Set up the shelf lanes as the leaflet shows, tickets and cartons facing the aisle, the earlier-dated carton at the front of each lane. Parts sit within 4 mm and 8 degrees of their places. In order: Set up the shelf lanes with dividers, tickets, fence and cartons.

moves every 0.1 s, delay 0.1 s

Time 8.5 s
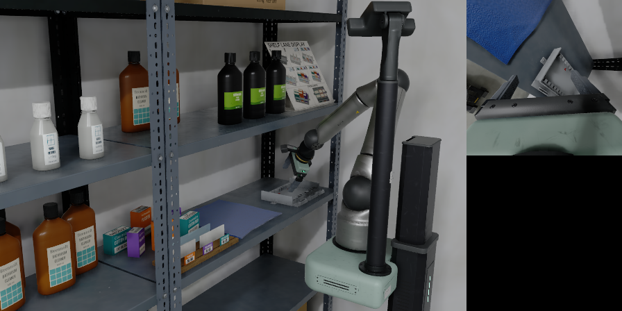C514 R556648745464579550488443581110e632546671

R494503497499500501500e503504506
R490505493497499502500e508509510
R486507490496498502500e509511513
R482509487495498503500e510514517
R478510484494497504500e512518521
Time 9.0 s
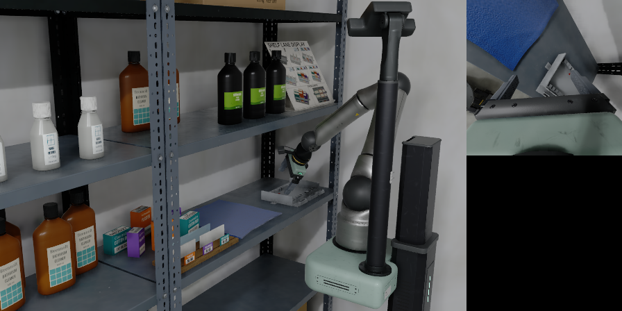C514 R551650742461580545488447584110e635549675

R476510481493496504500e513522524
R474510477492496504500e513526526
R472509474491496505500e513530528
R471507471491495505500e512535530
R471506469490494505500e510538531
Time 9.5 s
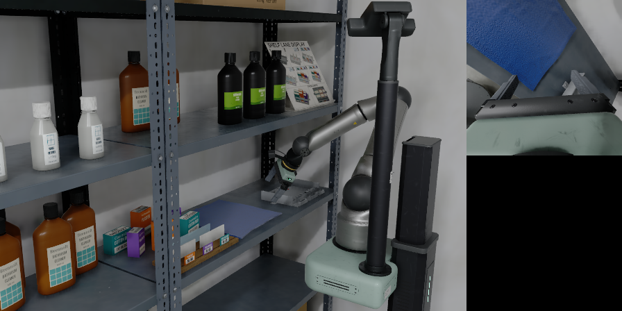C514 R537656729451582530485459590110e641562688

R472505467490494505500e507541531
R473503465490494505500e505544530
R475501464489494505500e502547528
R477499465489494505500e500548526
R480498466490493505500e497548523
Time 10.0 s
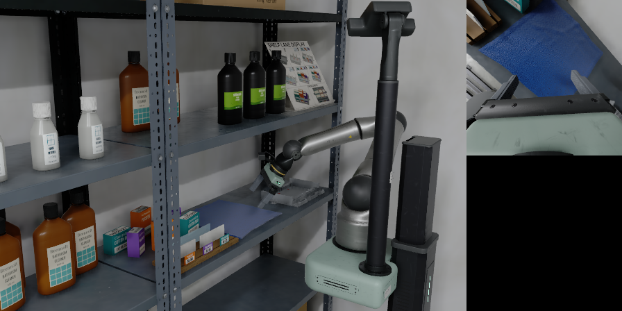C514 R522657710442581508478475594110e644585705

R483497467490493504500e495548521
R485495469491494504500e493547518
R488495471491495504500e492544514
R491495474492495503500e492543512
R493495477493495502500e491539510
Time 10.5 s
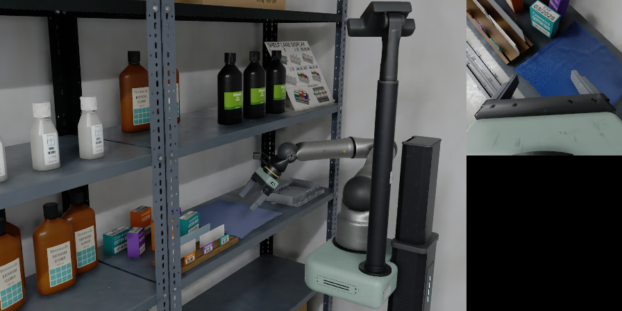C514 R514655692436576486468490594110e641611716

R494496480493495502500e492534507
R496496484494496502500e492529505
R497497487496497502500e495523503
R498498490497498501500e496515502
R499499494498499501500e495510500
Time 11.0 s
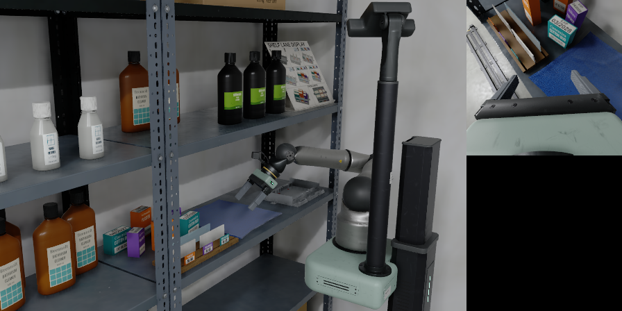C514 R511653683435571474462499592110e636628719

R499499498e497505500
hold
R500500500
hold
hold
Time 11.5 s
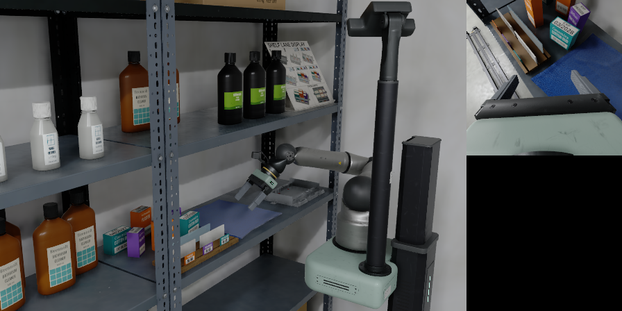C514 R511653682435571473461500592110e635631719

R494502493500496498500
R488504486501491496481
R482507480502488495500
R479508476503486494460e456492512
R477509475504485494460e450493510
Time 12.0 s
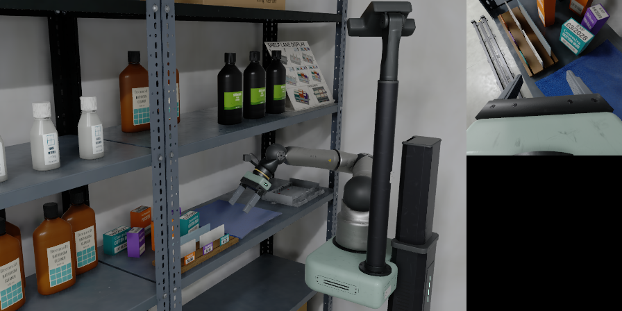C514 R505655675443575465448500586076e626628722

R476508474504485494461
R476508474505485495500
R475509475505485495500e446494500
R477508477504486495500
R479507480504487496500
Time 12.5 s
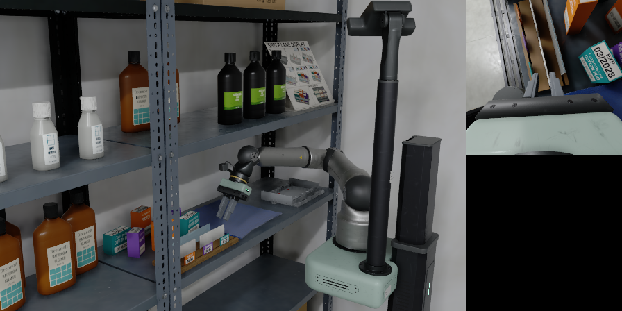C514 R492660661464583459426501567022e597624725

R485505485504490498500
R490503489503494499500
R495501495501497499500
hold
hold
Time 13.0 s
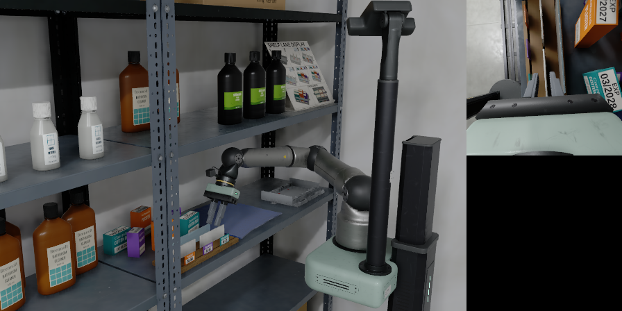C514 R486662655473587458417501556022e581621723

R500500500
R500502500
R500508500501501501500
R500514501
R500518501e502512501
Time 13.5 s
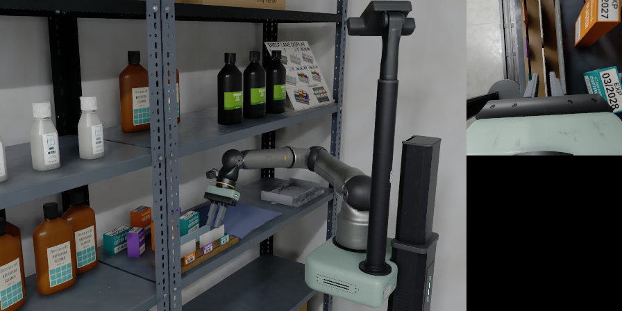C514 R486664655471587459418500557022e581622723

R499519501
R499514500
R500509500
hold
R500501500
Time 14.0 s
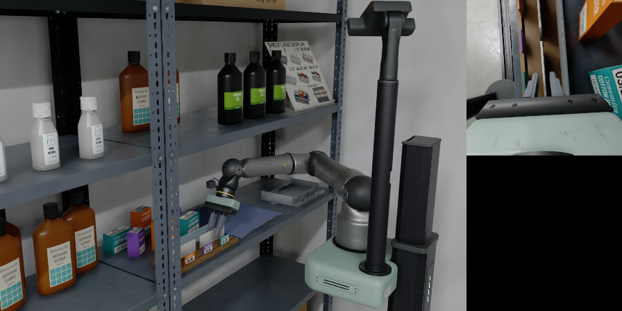C514 R486672655471587459418500557022e581626723

R500500500500500500478
hold
hold
hold
hold
R500496500
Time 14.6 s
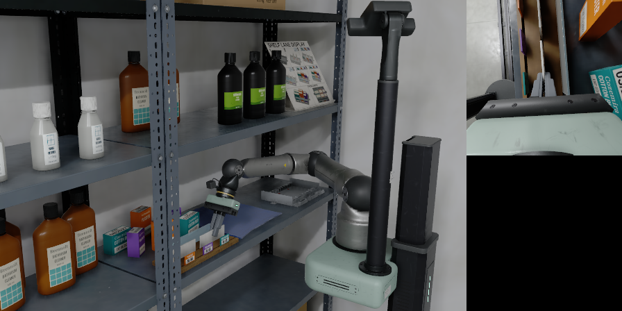C514 R486672655471587459418500557003e581626723

R500492500
R500489500
R500488500
R500493500
R500498500
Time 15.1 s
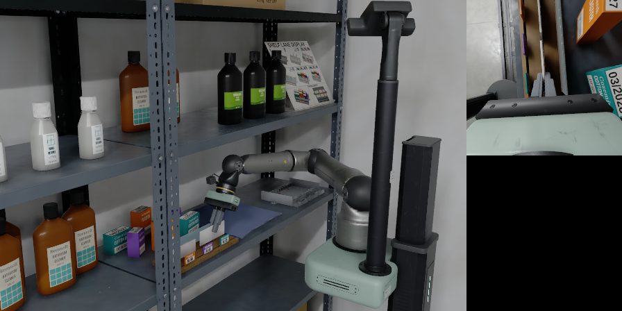C514 R486667655471587459418500557003e581624723

hold
hold
R509498511500504500500e515502503
R518495524500508500500e533501506
R526493535500511500500e545499506
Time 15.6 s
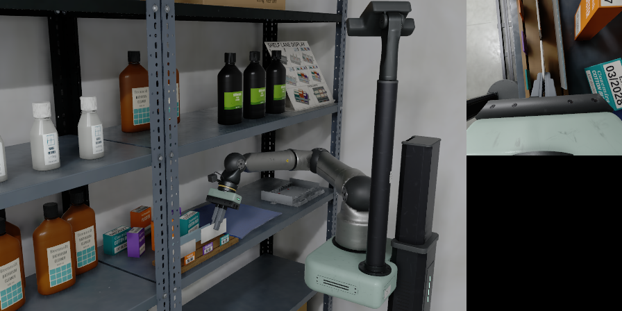C514 R488666658470587461420500561003e584624724

R530494541500513500500
R532494544500514500500
R532495546500514500500e554499497
R530495546500514500500e549502494
R530495547499514500500e547501491
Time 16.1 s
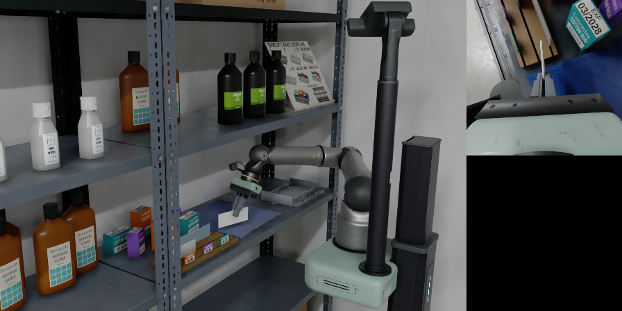C514 R505663682460586469438499579003e612623725

R529496548500514500500e544500490
R528495549500515500500e539502489
R527496549500515500500e535500488
R527498549500515500500e533499487
R527495549500515500500e529498487
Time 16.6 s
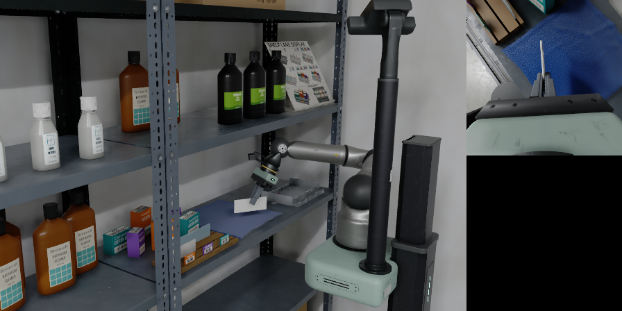C514 R520661709453586481463500593003e636624719

R527495549500515500500e525498488
R527496550501515500500e521498489
R527496550501515500500e518498490
R527497549500514500500e515498491
R528497549500514500500e511498493
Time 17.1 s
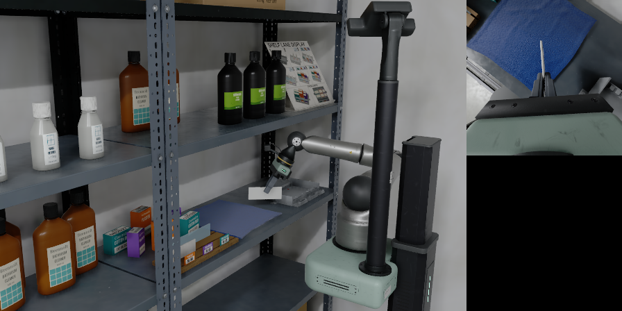C514 R535658737449586495491500600003e649623713

R528498550500515500500e511498493
R528499550500515500500e506498496
R528500549501515499500e506499496
R528501550501515500500e503498498
R527504550500515500500e500500500
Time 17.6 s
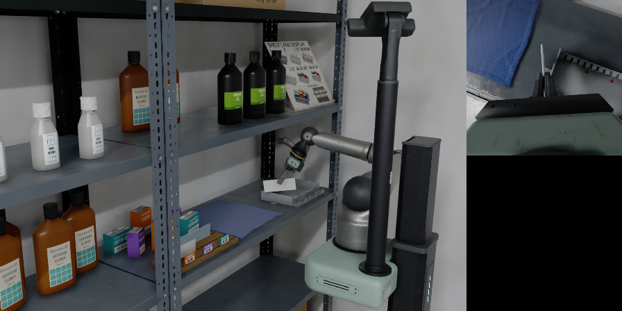C514 R551657765450586510519500598003e654622710

R527507550500515499500e498501501
R527509549501515499500e495500503
R527510548501514499500e493501504
R526510546500514500500e491503506
R524510542500513500500e490502506
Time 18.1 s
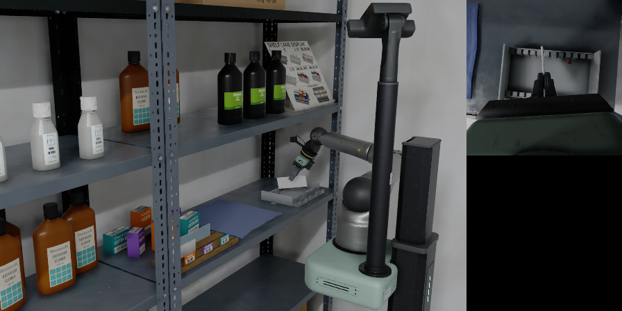C514 R566662792455586523545500589003e652623711

R519509532501510499500e490502507
R512507522501507499500
R505504511
R501506503
hold
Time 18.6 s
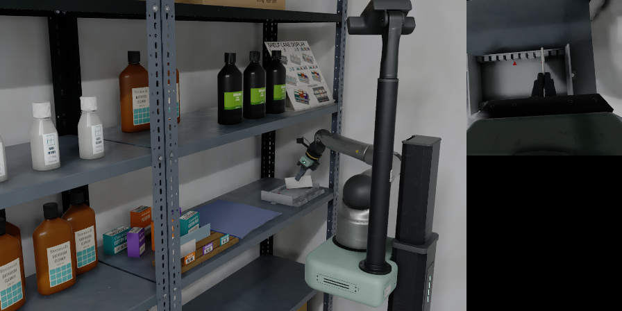C514 R573666805459586529557500582003e648624714

R500501500
hold
hold
R501494500
R501488499500500501500
R499489499503500505500
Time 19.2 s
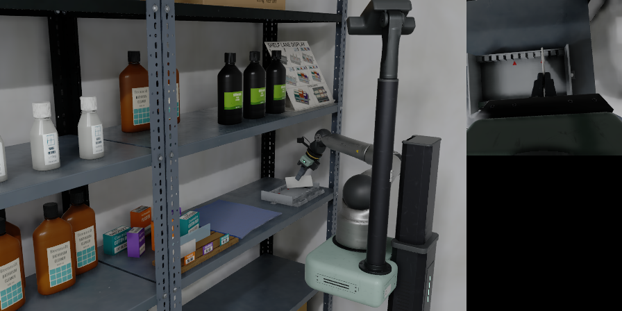C514 R574664805459586529557500582003e648624714

R497497500506500510500
R496502501509500513500
R497503500509501513500
R499502500506500509500
R500501500
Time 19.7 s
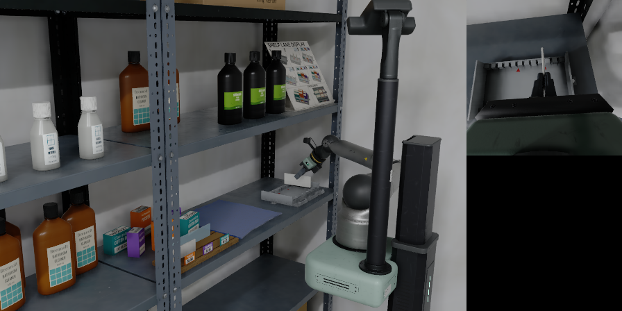C514 R572663805444573539557500582003e656631709

hold
hold
R500503500
R499505500499501499500
R499506500
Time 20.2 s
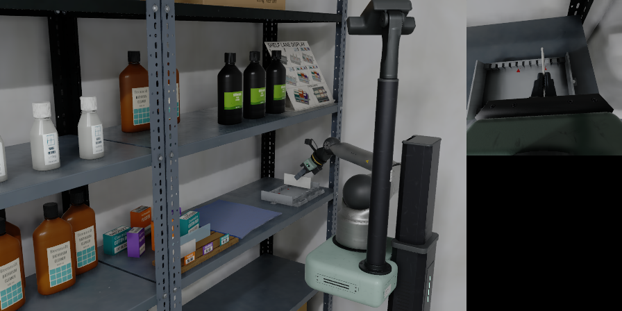C514 R572664805442572540557500582003e657634708

R500505499500500500500
R501506499
R500506500
R499507500
R500506500
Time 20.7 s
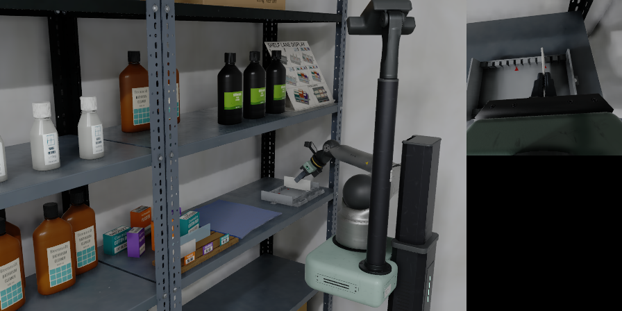C514 R572668805443572540557500582003e657635708

R500503500
hold
hold
R500501500
R500503500500500500513
hold
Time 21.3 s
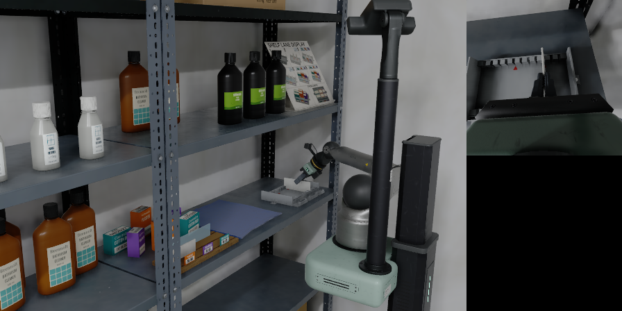C514 R572669805443572540557500582003e657636708

hold
hold
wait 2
R500488500
R499478498e501490501
R495481491500498500500e502492500
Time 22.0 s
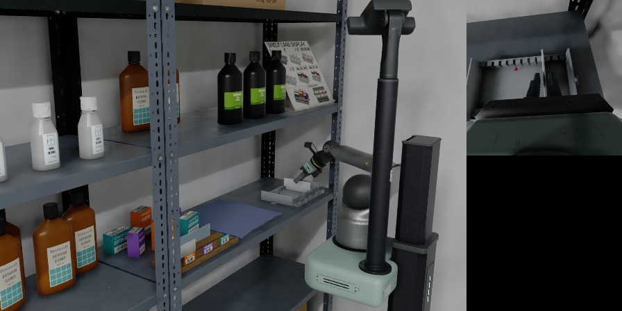C514 R572666805443572540557500582016e657635708

R490489482500496499500e504495498
R482493470500493499500e506497496
R476496460499490499500e507498495
R474497455499488498500e505500496
R473498453499488498500
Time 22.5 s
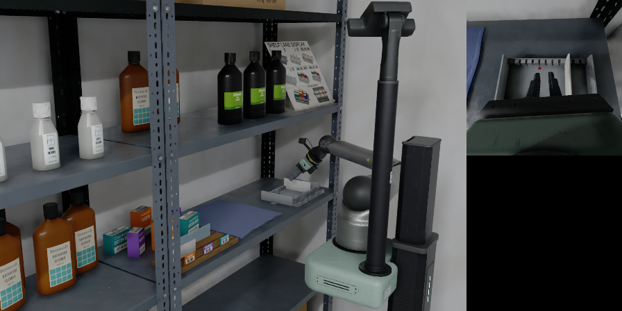C514 R563661790440573532547500589016e660632706

R472499453499488499500
R472501453498488498500
R472501452498488498500e498499502
R471500452499488498500e495501504
R472499453499488498500
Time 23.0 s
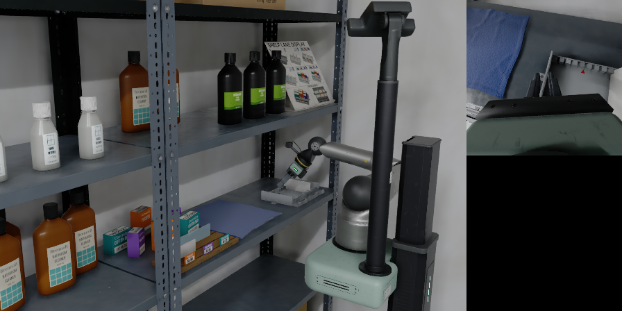C514 R548661763437576517526500597016e661631705

R472499453499488499500
R472500452500488499500e490498507
R472500453500488498500e488498509
R472500454499488498500e485494511
R472500453499488498506e482494513
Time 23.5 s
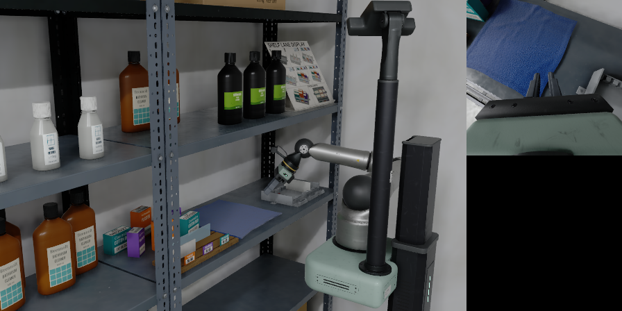C514 R533661737438578502503500600016e656629709

R472499453500488498500e479494514
R472499453500488498500e476494514
R473500453500488498500e474493514
R473500453500488498500e471493514
R473499453500488499500e466495514
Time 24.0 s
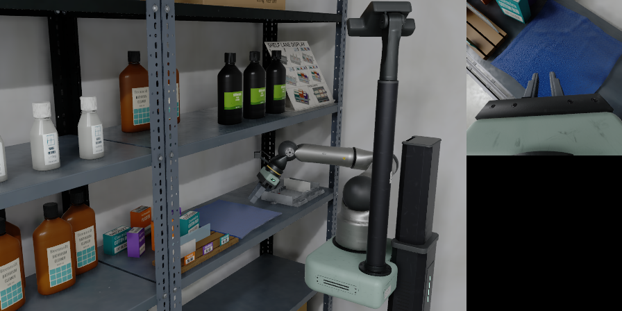C514 R518660710442581489480500598022e643625716

R472498453500489499500e464495514
R473499454500489498500e460492513
R473501454500488498500e456492511
R473500454501488499500e455492509
R473499454501489499500e452494507
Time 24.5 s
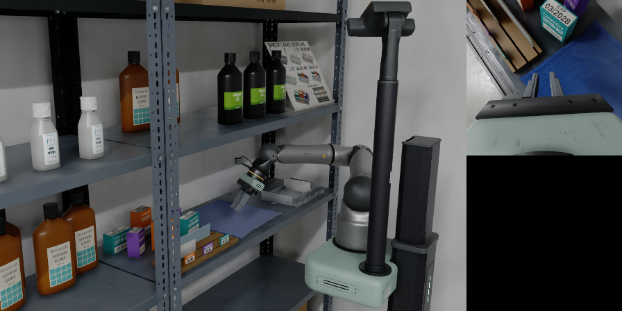C514 R503660684449583477459500591022e622621723

R472500454501489498500
R472500454500489498500
R472500455500488499500e448495498
R472500455501488499500e446499495
R471501455501489499500e445498491
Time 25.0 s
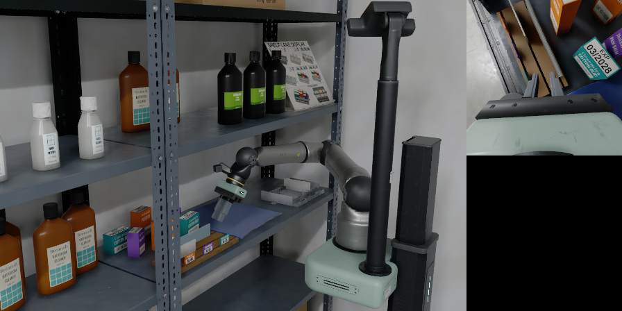C514 R487660659457584468440500580022e593616724

R471502455501489499500e445499487
R471503456501489499500
R471503457501489499500
R472502460501489500500e453501479
R474503464501491500500e457505478
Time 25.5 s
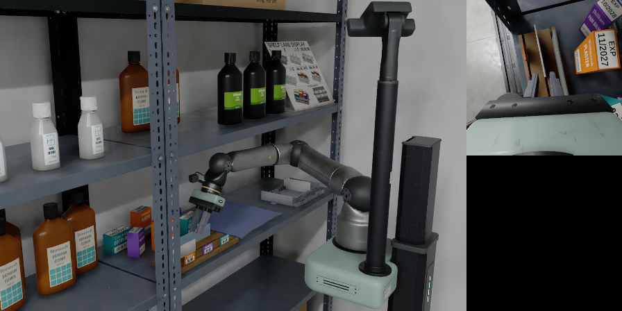C514 R471661634467586461424500565022e562615716

R479504473501493500500
R486503482501495500500
R493500491
hold
hold
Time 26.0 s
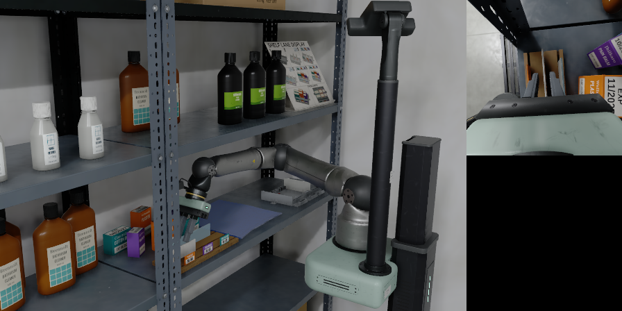C514 R463662623472587460418500557022e547616707

hold
R501507500499499500500
R502513501
R501517501
R500518500
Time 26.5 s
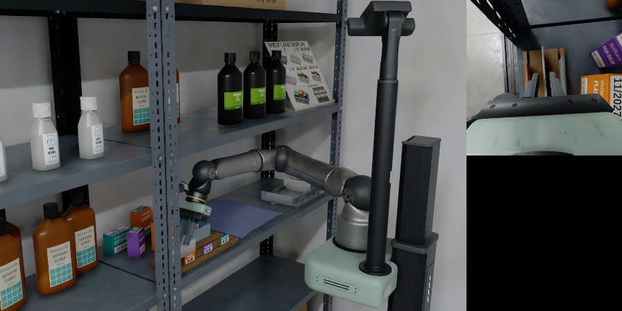C514 R464666623472587459418500557022e547618708

R500515500
R501509500
R500504500
hold
hold
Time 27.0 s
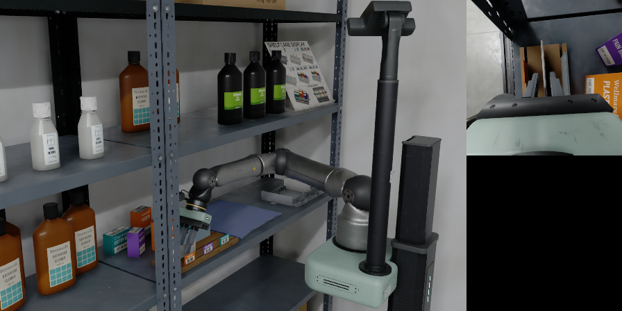C514 R464672623472587459418500557022e547621708

R500500500500500500478
hold
hold
hold
hold
R500496500
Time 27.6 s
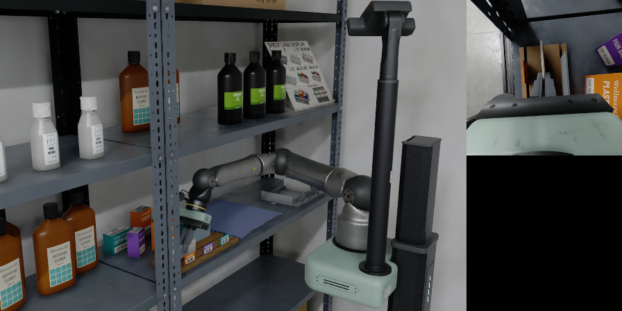C514 R463672623472587459418500557003e547621708

R500492500e500501500
R500489500e500499500
R500489500
R500492500
hold
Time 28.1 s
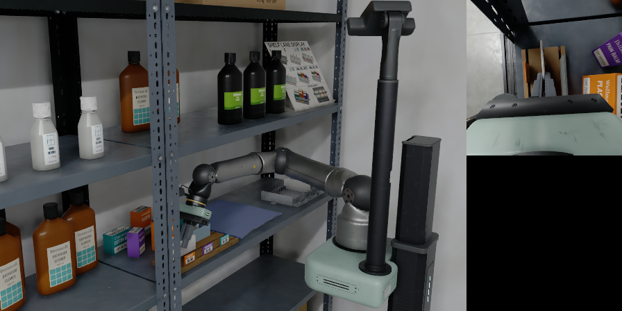C514 R463667623472587459418500557003e547619708

hold
R508497511500503501500
R517493524499506501500
R524489534499508501500
R528488539499510501500e547497523
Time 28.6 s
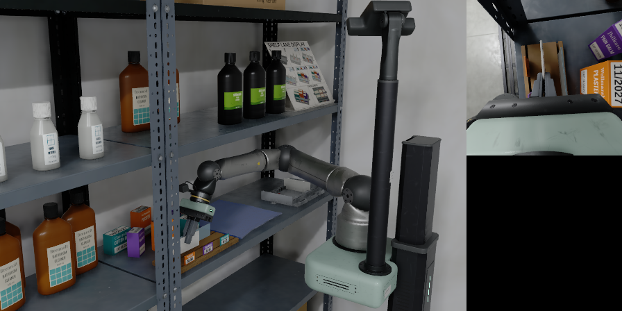C514 R467665628469586460420500560003e553618711

R531487541498511501500
R531487542498511501500
R531488542499511501500e555495514
R531490543499511501500e556499511
R531493544499512501500e556501507
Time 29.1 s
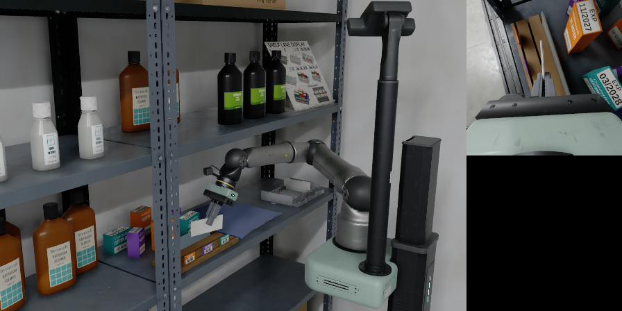C514 R483658651459584465434499576003e582615723

R531495544500512500500e556501504
R530496544500513500500e553502500
R530498545500513500500e552504497
R530500546500513500500e551504494
R529501547500513500500e548503491
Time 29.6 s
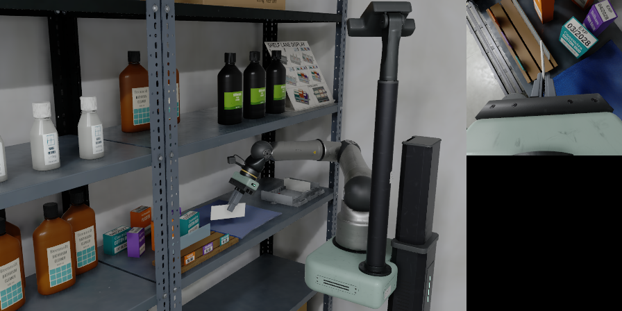C514 R500656676450583475454500589003e613617724

R529501547500513500500e546504489
R529501547500513500500e541503487
R528501547500513499500e538502487
R528501548500514499500e531504487
R527501548501514499500
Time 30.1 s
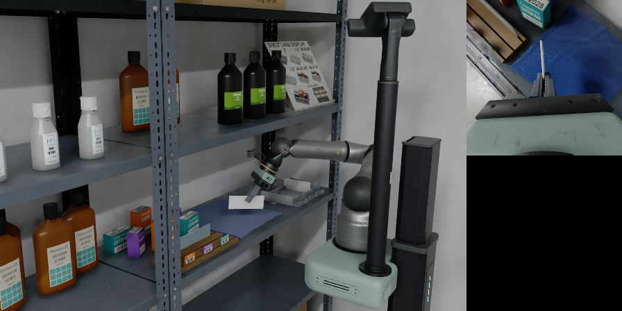C514 R516656702446583488478500598003e638619718

R527500549501513499500
R527499549500513499500e522500488
R527499549500513499500e517502490
R526500549500513499500e515501491
R526500549500514499500e513500492
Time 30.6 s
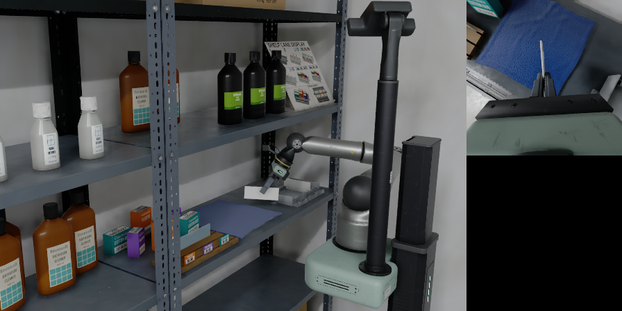C514 R531656730446584502504500600003e651620712

R527501549501514499500e510498493
R526502549501513499500e507498495
R526503549500513499500e504498497
R526505549500514499500e503499498
R526507549500514499500e500500500
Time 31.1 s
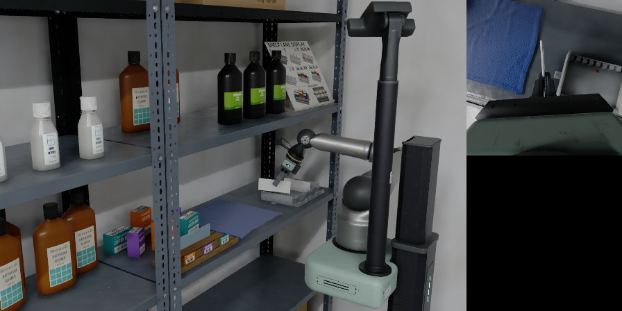C514 R546657757449585515529500596003e656619709

R525510548500514499500e496502503
R523512545500513498500e496503503
R521513540500512498500e493504505
R516512531500509499500
R510510521500506500500
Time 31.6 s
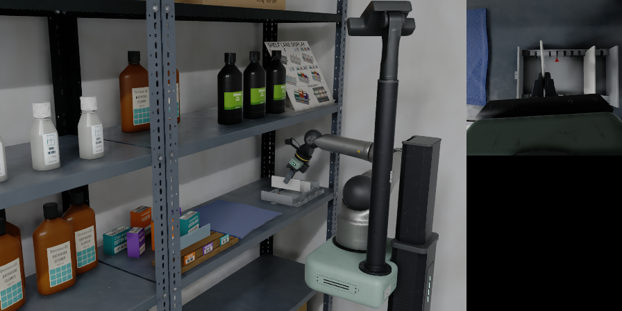C514 R559663783457586526552500585003e654621710

R505507510500504500500
R501505502
hold
hold
R500500500
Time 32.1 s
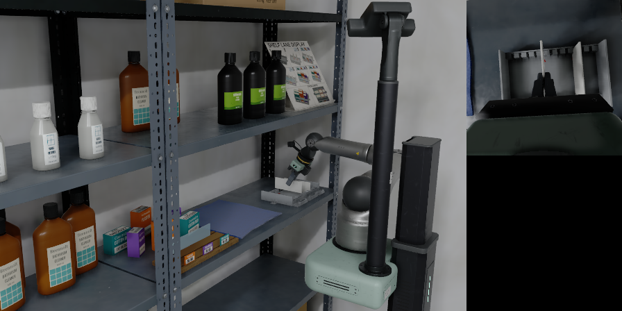C514 R562666788459586529557500582003e653622711

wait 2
R500502500
R500504500
R500505500
R500505500
R500505500
R500506500
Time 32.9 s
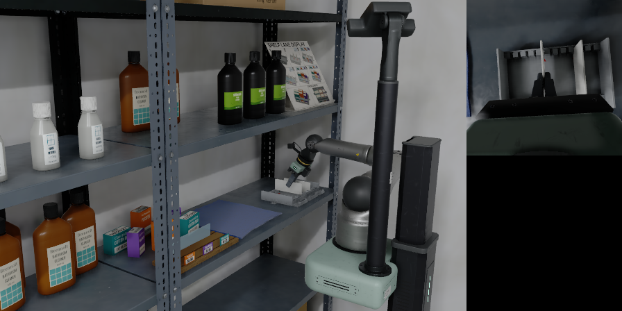C514 R562668788459586529557500582003e653623711

R500506500
R500506500
hold
hold
hold
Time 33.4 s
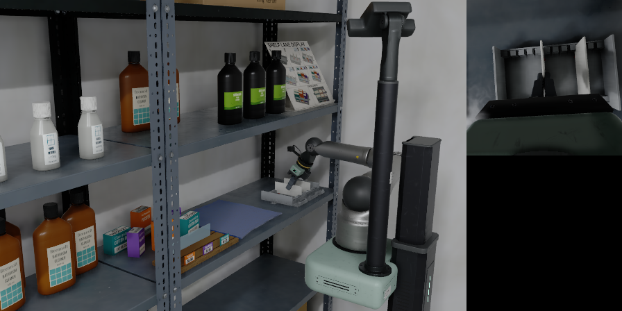C514 R562671788459586529557500582003e653624711

R500501500
R500503500500499500513
hold
hold
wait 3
Re500508501
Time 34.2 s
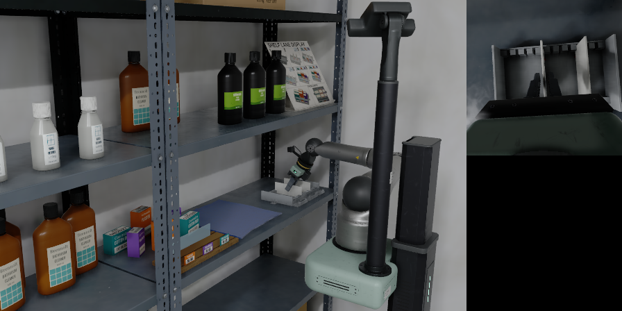C514 R562672788459586528556500583016e653625711

hold
hold
hold
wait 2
Re486564502
hold
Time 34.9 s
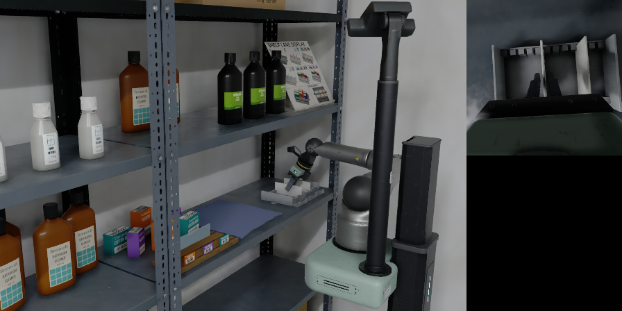C514 R562672788459586528556500583016e653627711

hold
hold
hold
R500488500e498496502
R500475499e498490503
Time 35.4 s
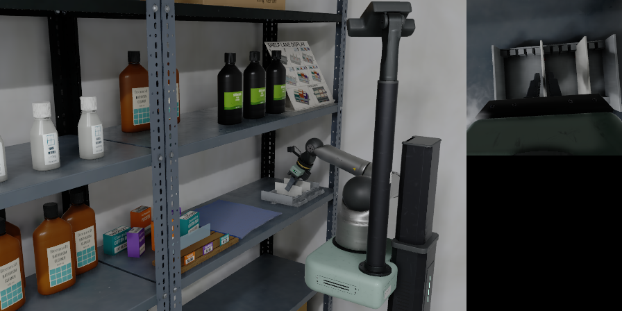C514 R562672788459587528556500583016e650643711

R497477494500499499500
R493485486499496498500
R485491473498492498500
R480495462498489497500e499497501
R477499455498487496500e497498502
